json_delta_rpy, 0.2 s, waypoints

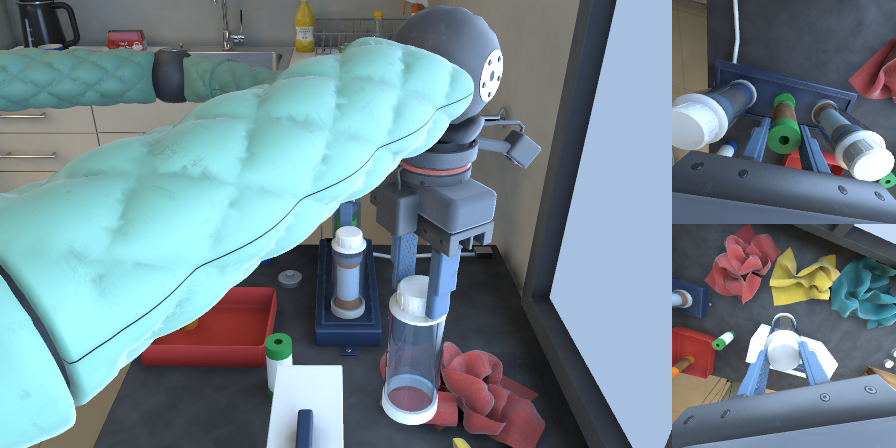R 864 -249 1104, -1 0 -100, 44 -90 -1, 41. L 843 194 929, 0 0 -100, -9 -100 0, 38. Camera 743 -679 1416, 8 87 -48, 100 -9 0

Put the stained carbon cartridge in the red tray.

{"right": {"position": {"x": -0.4, "y": -0.1, "z": 0.6}, "grip": 0.28}, "left": {"position": {"x": -25.3, "y": -3.4, "z": 14.8}, "rotation": {"roll": 0.0, "pitch": 0.0, "yaw": -0.1}, "grip": 0.27}}
